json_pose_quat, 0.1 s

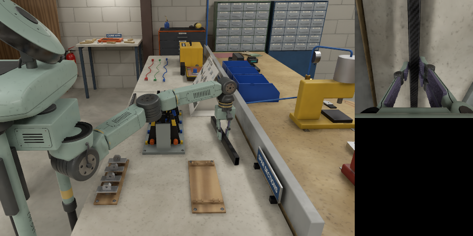R 769 420 33, 0 0 -100, -99 -12 0, 23. Base. Camera 554 -732 643, 0 91 -41, 100 0 -1
{"arm": {"position": [0.769, 0.420, 0.033], "rotation": [0.000, 0.747, -0.664, -0.002], "gripper": 0.023}, "base": [0.000, 0.000, 0.000]}

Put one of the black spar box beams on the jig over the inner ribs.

{"arm": {"position": [0.769, 0.419, 0.033], "gripper": 0.000}}
